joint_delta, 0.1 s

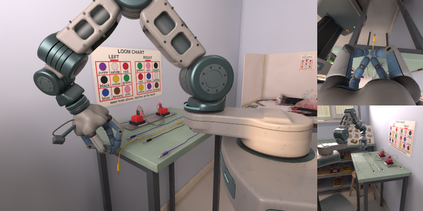R joints 13 -34 33 106 31 64 69, 505 -31 877, -33 -36 -87, 33 -91 26, 13, tips 0 -18 155, 15 0 154, 0 14 153, -14 0 153. Torso joints 578. Base. Camera 239 434 1120, 22 -95 -22, -98 -22 -4

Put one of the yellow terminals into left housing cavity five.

R468484527488558474520515t500494503i508500504m500510504r490500504 B500500500
